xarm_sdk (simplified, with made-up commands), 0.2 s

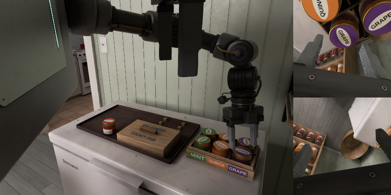R 317 -17 418, 0 0 -100, 0 100 0, 110. L 601 206 99, 1 -21 -98, 100 6 0, 64. Camera 250 -279 459, 9 93 -34, 99 -11 -4
right.set_servo_cartesian([317.3, -16.7, 418.1, 180.0, -0.1, 179.9])
right.set_gripper_position(850)
left.set_servo_cartesian([601.4, 205.9, 99.3, 180.0, 11.9, 93.6])
left.set_gripper_position(497)

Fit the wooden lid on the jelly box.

right.set_servo_cartesian([316.6, -16.6, 418.0, 180.0, 0.0, 179.9])
left.set_servo_cartesian([571.5, 227.9, 136.1, 180.0, 11.9, 99.6])
left.set_gripper_position(306)
